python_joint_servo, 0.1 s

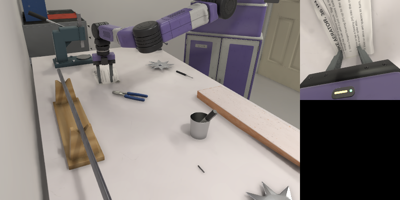R joints 31 75 94 93 -76 -86 21, 448 -519 13, -1 0 -100, -57 82 1, 50. Torso joints 385. Camera 1510 117 541, -83 -30 -47, -34 94 1
arm.servo_j([0.533, 1.317, 1.647, 1.615, -1.322, -1.507, 0.364])
arm.gripper.move(0.050)
torso.move(0.385)

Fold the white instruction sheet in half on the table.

arm.servo_j([0.530, 1.323, 1.673, 1.633, -1.333, -1.496, 0.345])
arm.gripper.move(0.062)
